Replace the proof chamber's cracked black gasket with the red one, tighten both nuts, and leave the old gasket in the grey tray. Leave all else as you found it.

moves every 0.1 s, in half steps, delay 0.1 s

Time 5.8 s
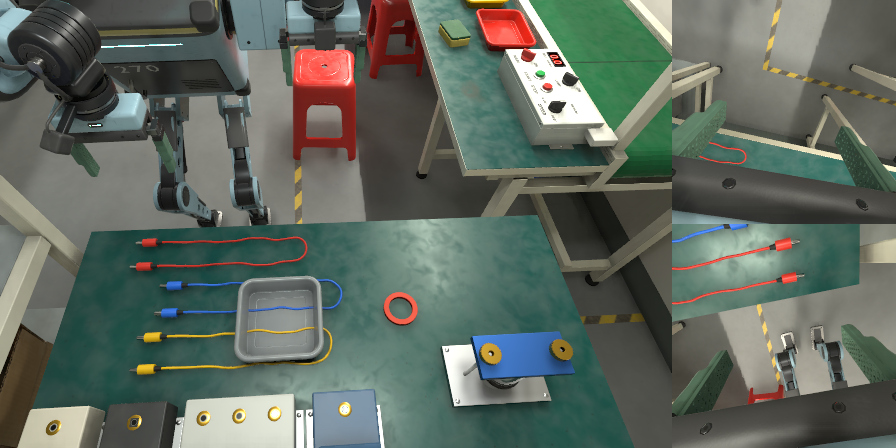C556 R421623356500600501400500491110e346579374 L497612401500600500599499510110e539573464

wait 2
L503500499
L505498498498502504500
L509498495497504505500e506510507
L512498493495504506500e506514510
L515498492494506508500e507516512
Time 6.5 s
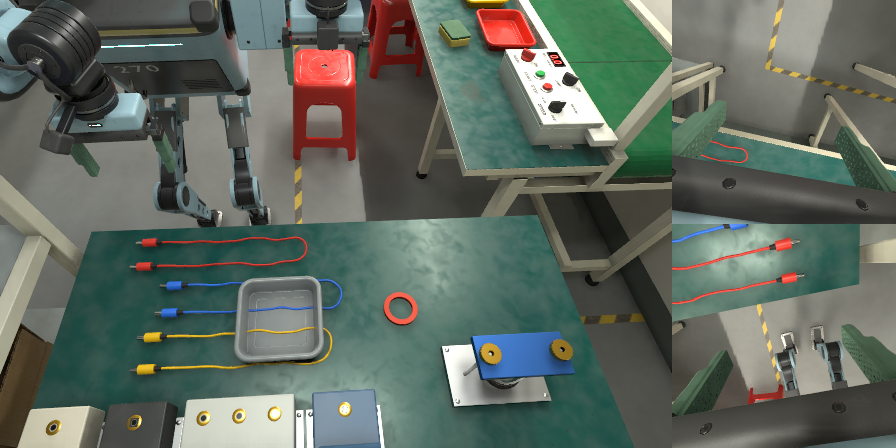C556 R421623356500600501400500491110e346579374 L498612401498600499600502509110e539575465

L519498492493508510500e509522513
L523498489493508510500e510526511
L526498488492510512500e510528511
L527500484491512514500e512532512
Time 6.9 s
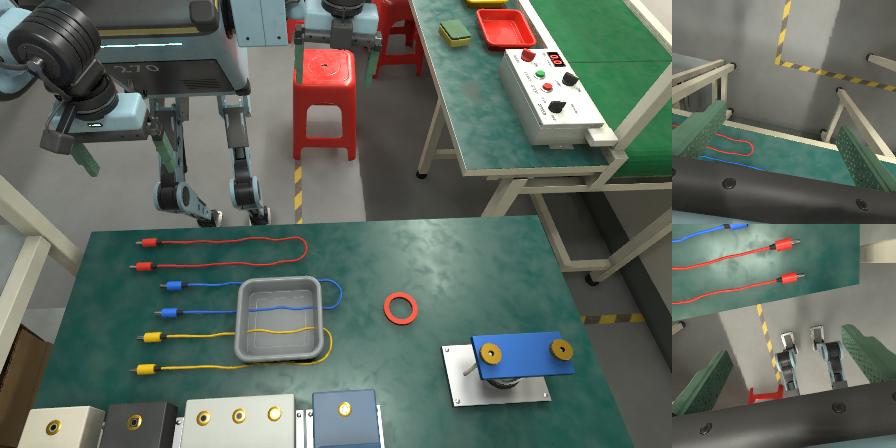C556 R421623356500600501400500491110e346579374 L502612399491599494600509503110e541580467

L530502483489514515500e513538510
L531506481486516516500e514546509
L531506477484518515500e514548504
L530508474483520516500e512550497
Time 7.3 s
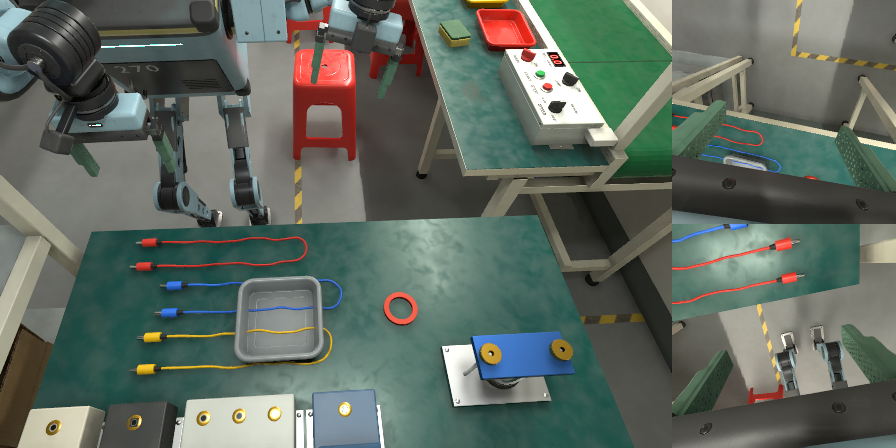C556 R421623356500600501400500491110e346579374 L509612395479597487598520491110e544588469

L529512472483524516500e512552494
L526516468480526515500e510554489
L522520464478528514500
L517520459479530512500
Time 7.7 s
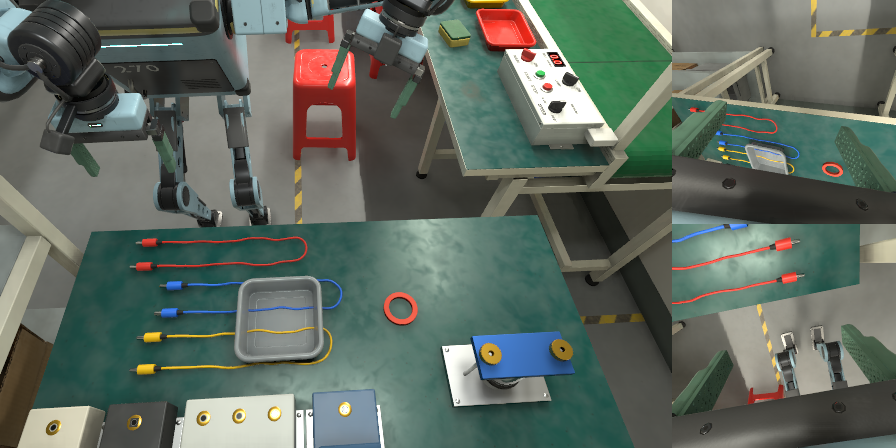C556 R421623356500600501400500491110e346579374 L515615389465591480591529471110e547600468

L511522452477532511500e505558461
Re500500500 L505524447475534510500e501550456
L498522444474536508500e498542453
L489518439473538505500e494534442
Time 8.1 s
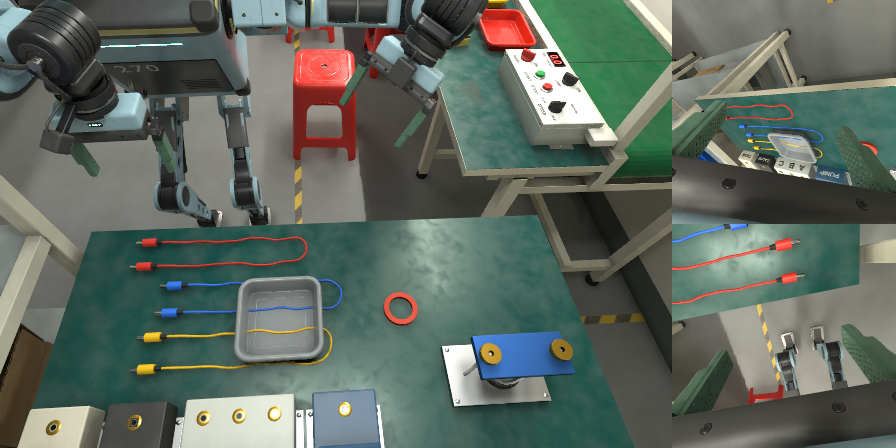C556 R421623356500600501400500491110e346579374 L518620379451583475578529445110e547611460

L481520433472542502500e491530436
L473518432470544499500e487524434
L466514431469544494500e483512428
L460510430470546493500e480502426
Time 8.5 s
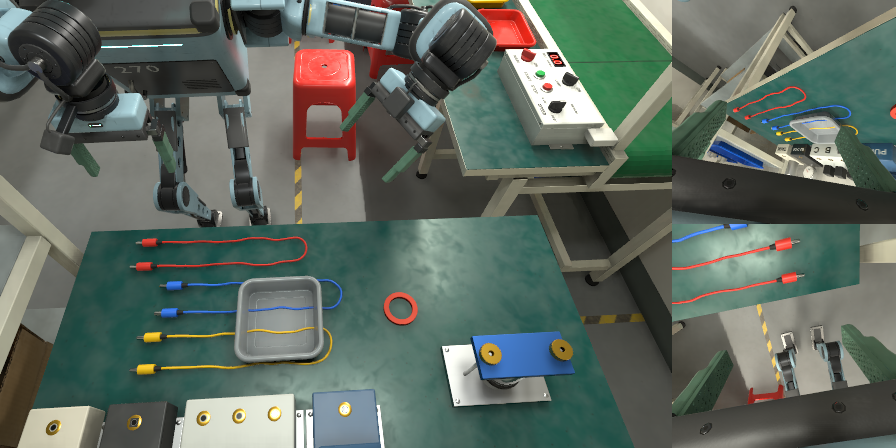C556 R421623356500600501400500491110e346579374 L514624365441577475556516419110e546618447

L455506432470548488500e476494424
L452502433467550485500e472486427
L449500438467554480500e469474426
L451498444469554477500e466468431
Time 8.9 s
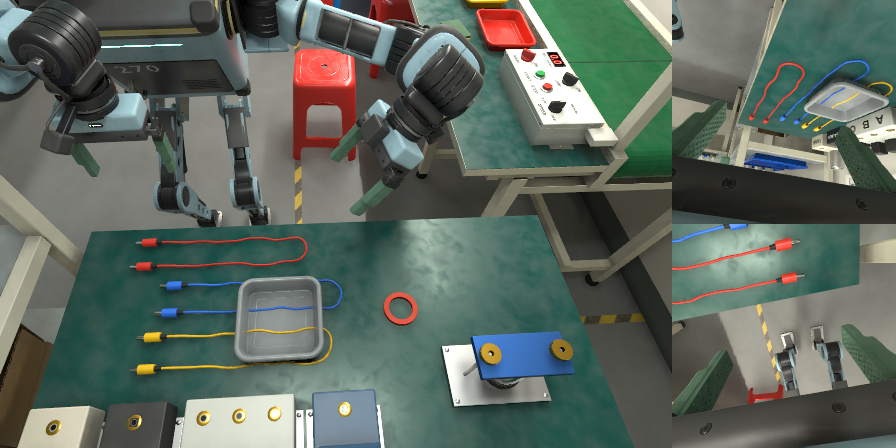C556 R421623356500600501400500491110e346579374 L505626350439577480522493403110e540617430

L456496453472554476500e466464437
L462496460474554475500e466460446
L467496467477552474500e466458451
L473494472478552472500e465462457
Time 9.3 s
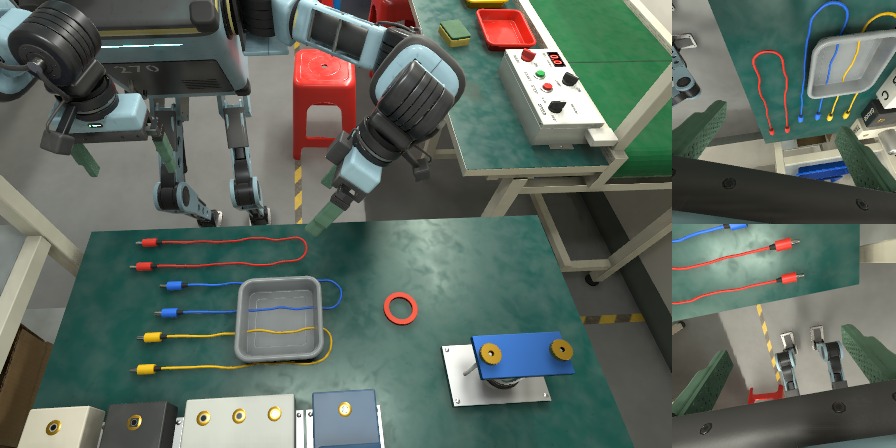C556 R421623356500600501400500491110e346579374 L495625339448584488478473406110e533610416

L480494477480550473500e467464462
L483492479483548474500e470458470
L488494483488546474500e469462472
Re500502500 L493488488490544473500e469464477
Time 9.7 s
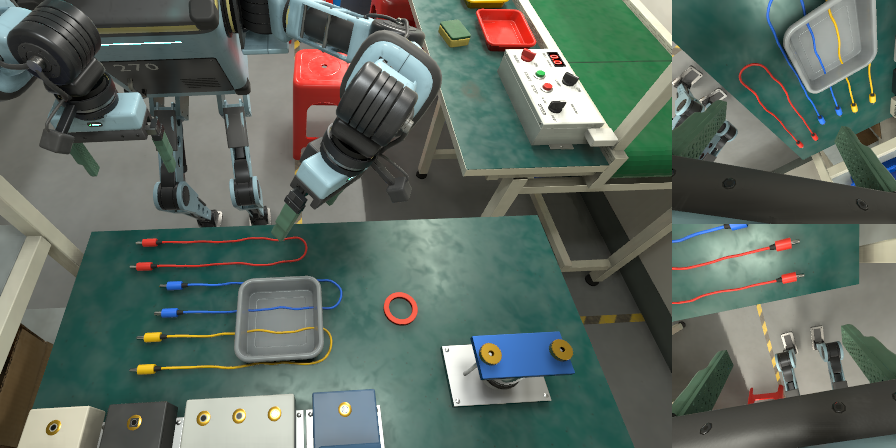C556 R421623356500600501400500491110e346579374 L491624334462592493439470427110e526601408

L496486489490542475500e472462480
L498488490493540477500e472468485
L500486491494536480500e476472486
L501484494496532480500e478474490
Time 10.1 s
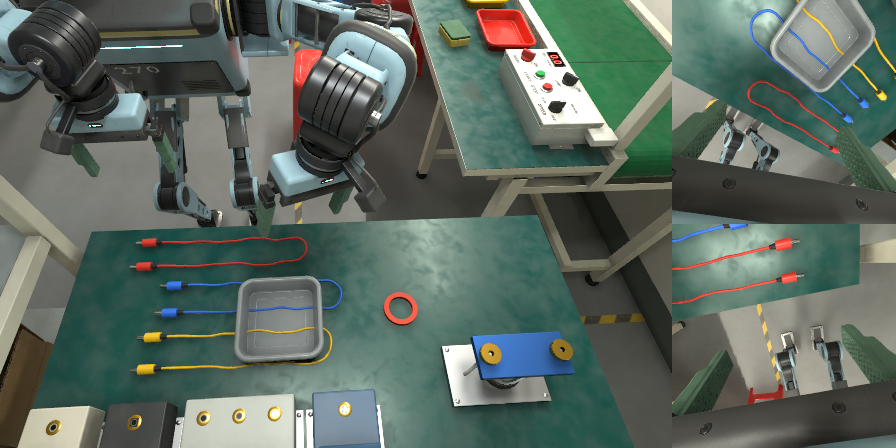C556 R421623356500600501400500491110e346579374 L490621331478598497414480452110e519593403

L502486496497528483500e480472491
L503488495499526484500e479476492
L504486495500522487500e483482494
L504488497501518489500e485484495
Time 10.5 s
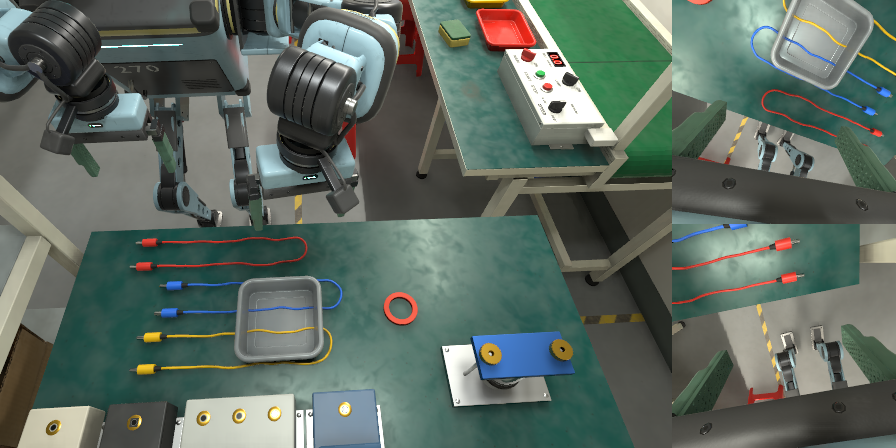C556 R421623356500600501400500491110e346579374 L490618330491600499404491473110e515588401

L503490499500516491500e488484497
L503492499500512491500
L503492499499508493500
hold
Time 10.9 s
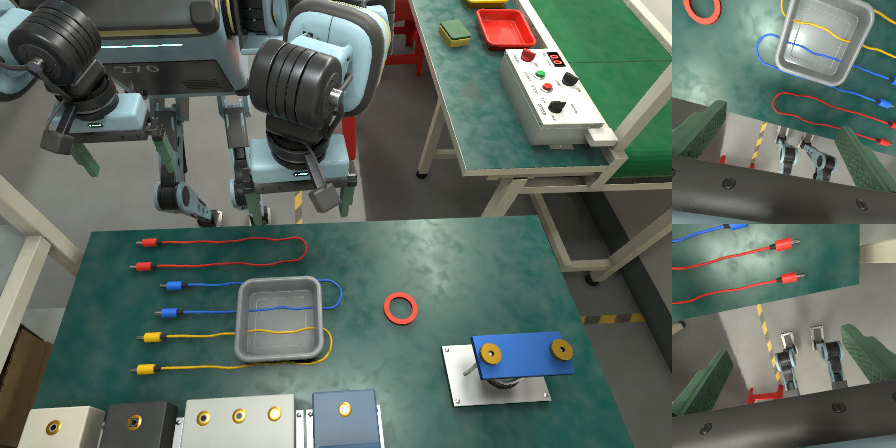C556 R421623356500600501400500491110e346579374 L491615329498600500401498485110e512585400

L500498500501502498500
hold
hold
hold
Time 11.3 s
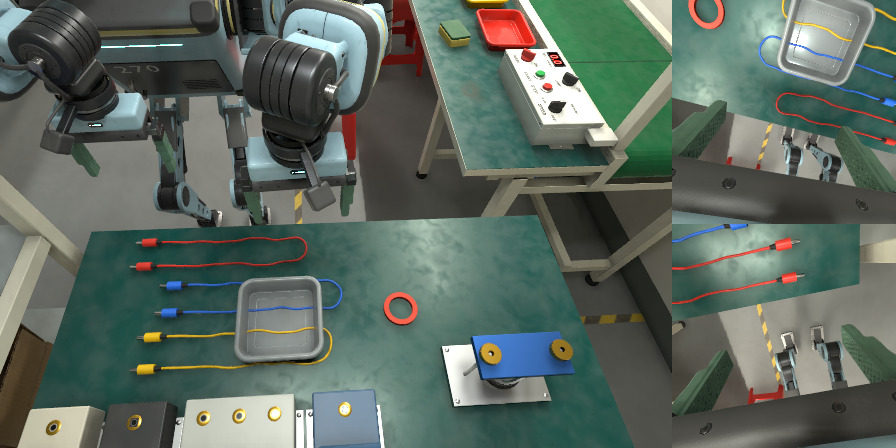C556 R421623356500600501400500491110e346579374 L491615329500600500401500487110e511584399

R497516525
R494532550
R493542567
R493546576e479506497
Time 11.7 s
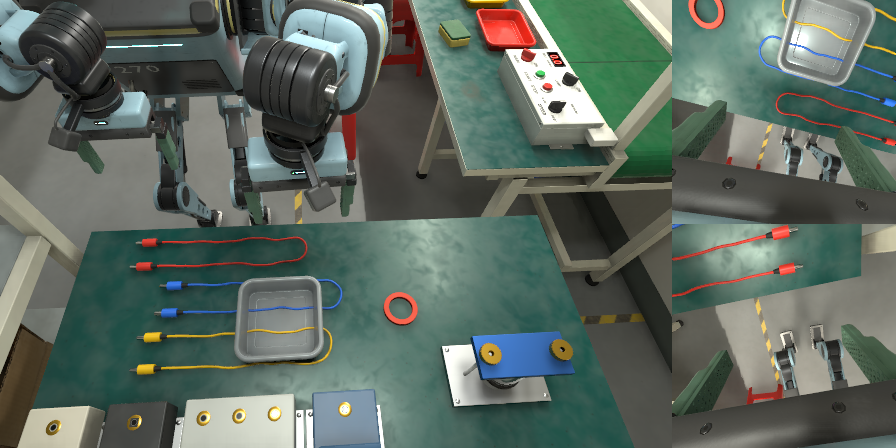C556 R420626361500600501400500491110e344580374 L491615329500600500401500487110e511584399

R493550581e481504498
R490550582e490506498
R490550582e495506497
R491550580
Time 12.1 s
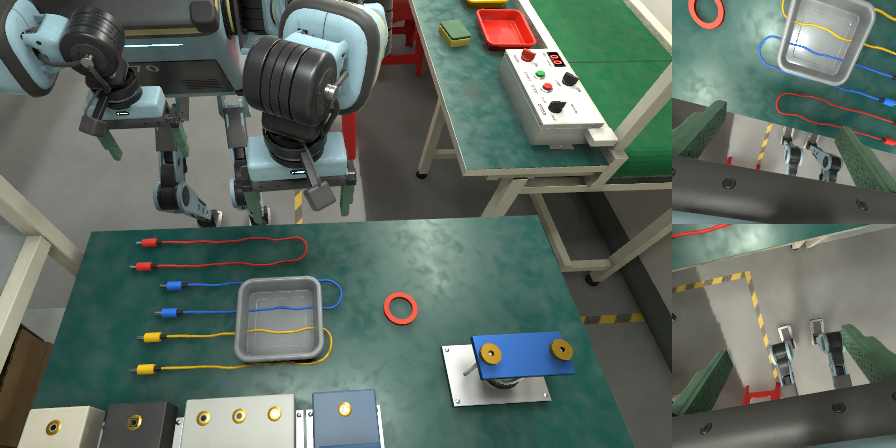C556 R418637379500600500400500491110e341581373 L491615329500600500401500487110e511584399

R492550582 L500500500
R491548580
R493544570
R493534557
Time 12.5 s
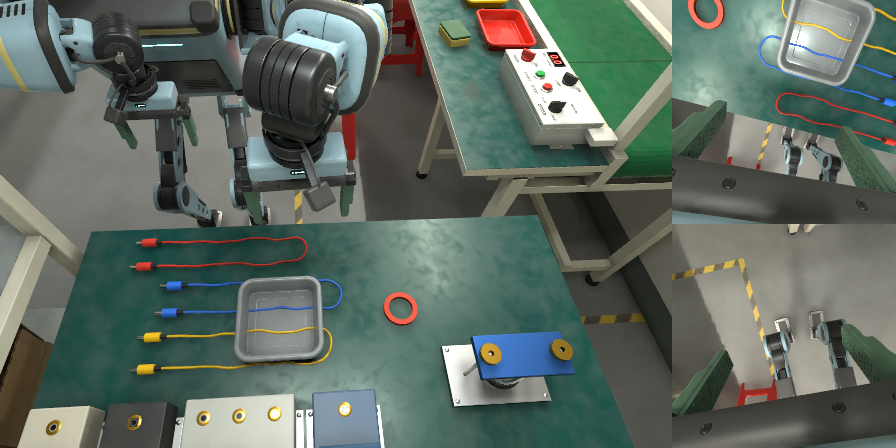C556 R416648396499600500400499491110e343583372 L491615329500600500401500487110e511584399

R495520533
hold
hold
hold
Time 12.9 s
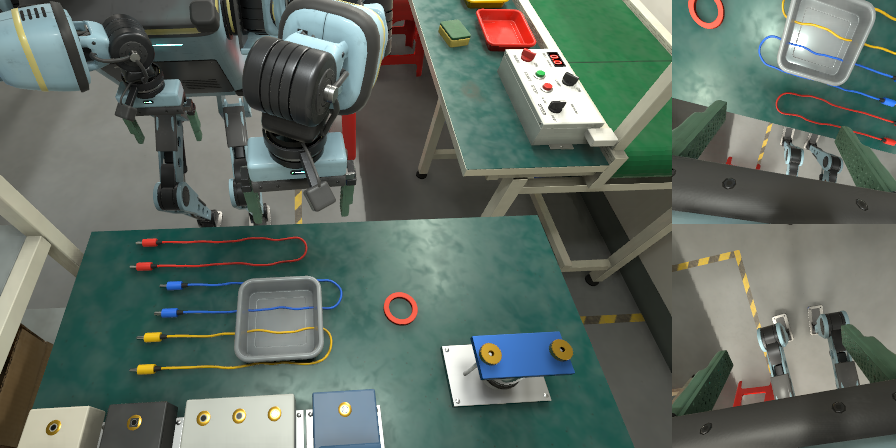C556 R415652404499600500400499491110e345584372 L491615329500600500401500487110e511584399

hold
hold
B500502500
B500506500
B500511500
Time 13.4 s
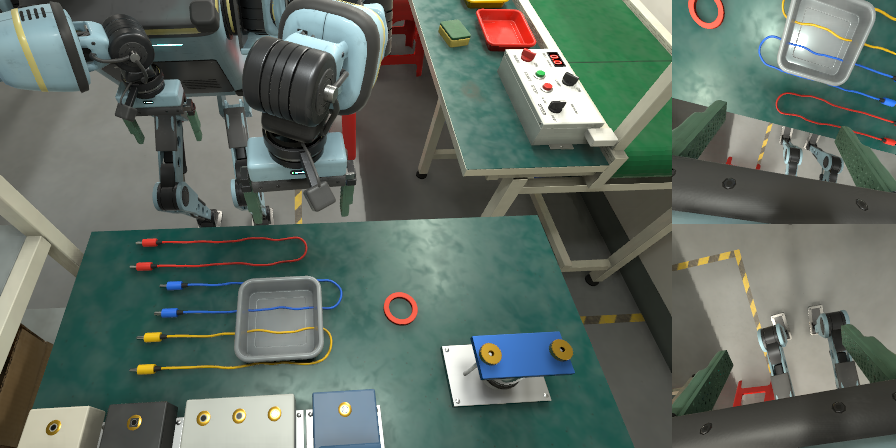C556 R415652404499600501400499491110e345584372 L491615329500600500401500487110e512584399

B500516500
B500520500
B500524500
B500528500
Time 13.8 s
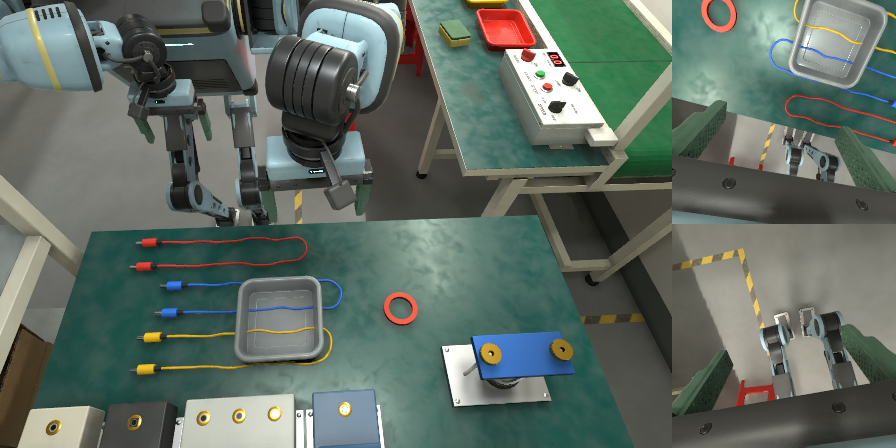C556 R421652404499600501400499491110e352584373 L497615330500600500401500487110e518584400

B500530500
B500532500
B500535500
B500537500
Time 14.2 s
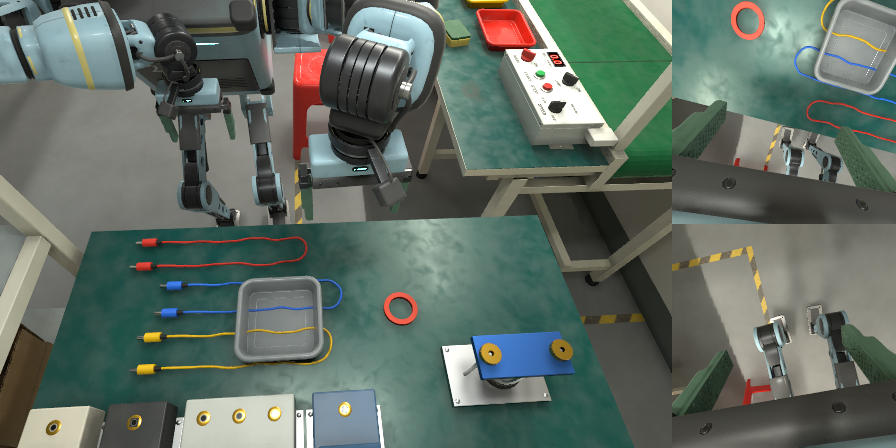C556 R434652406499600501400499491110e365584374 L510615331500600500401500487110e531584401

B500537500
B500537500
B500537500
B500537500
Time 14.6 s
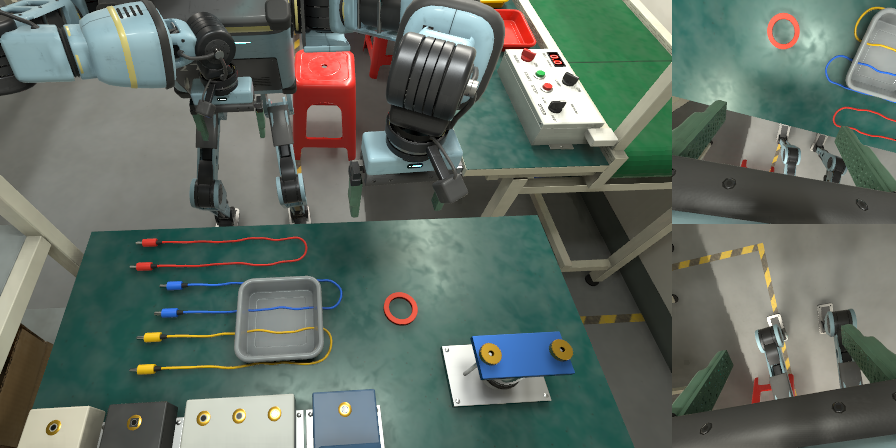C556 R450652407499600501400499491110e381584376 L527615333500600500401500487110e547584403

B500536500
B500533500
R498500499501500498500 B500530500
B500527500
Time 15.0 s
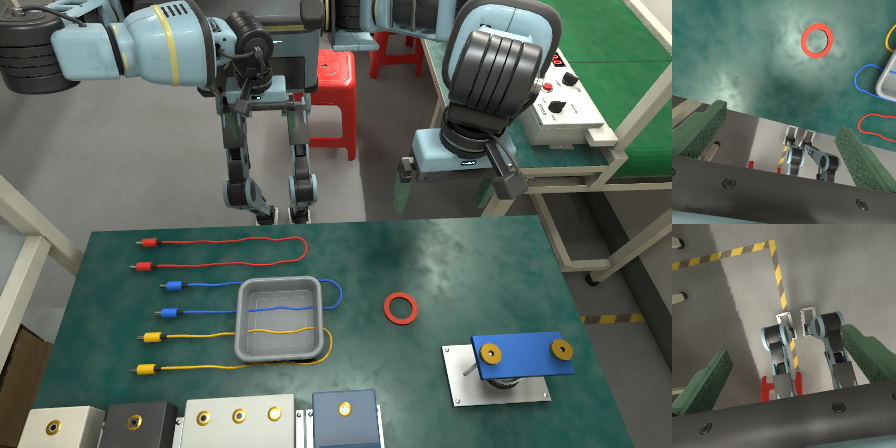C556 R466652409499600501400499491110e396584377 L542615334500600500401500487110e562584404

B500524500
B500521500
B500517500
B500512500
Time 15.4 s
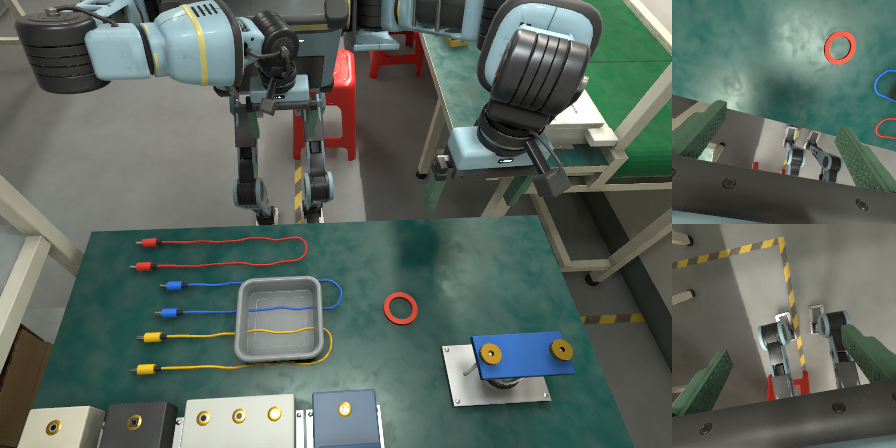C556 R477652409500600501400500491110e406585378 L553615335500600500401500487110e573584405

B500507500
B501503500
B507502500
R500500500 B519503501
